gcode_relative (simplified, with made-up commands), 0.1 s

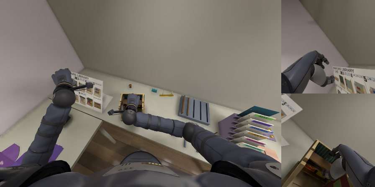R 490 61 166, 42 -2 -91, 90 -4 42, 28, tips 15 17 124, 15 75 126, 6 44 64, -10 43 56, -22 41 51. L 529 397 351, 61 35 -71, -61 -35 -71, 28, tips 14 -18 124, 15 -76 126, 6 -44 74, -10 -40 66, -21 -39 60. Base. Head 0 52. Camera 125 0 723, 62 0 -79, 0 -100 0

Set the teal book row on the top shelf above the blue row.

T1 G91 G1 X0.3 Y0.1 Z-0.4 A0.0 B-1.1 C0.1 S28.3
T1 M100 (middle) 0.0 -0.4 0.9
T1 M100 (ring) 0.0 0.7 -1.6
T2 G91 G1 X0.0 Y0.0 Z0.0 A0.0 B0.0 C0.0 S27.3
